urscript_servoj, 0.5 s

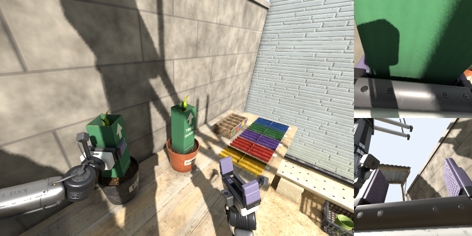R joints 28 -9 2 97 150 -54 -58, 537 -142 313, 7 25 96, 95 29 -14, 94. L joints 107 52 -116 106 -6 -51 -71, 682 285 279, 100 -2 0, -2 -100 0, 88. Torso joints 292. Base. Head 3 27. Camera 251 5 622, 89 5 -45, 5 -100 0
servoj([0.4816, -0.1651, 0.0321, 1.6963, 2.6212, -0.9423, -1.0036]) # right
rq_move(0) # right
servoj([1.8633, 0.9104, -2.0279, 1.8487, -0.1057, -0.8867, -1.2342]) # left
rq_move(17) # left
set_torso([0.292])
set_base([0.000, 0.000, 0.0000])
set_head([0.0532, 0.4721])

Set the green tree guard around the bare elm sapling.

servoj([1.8266, 0.9085, -2.0203, 1.8416, -0.1427, -0.8936, -1.2064]) # left
rq_move(28) # left
set_head([0.0525, 0.4748])
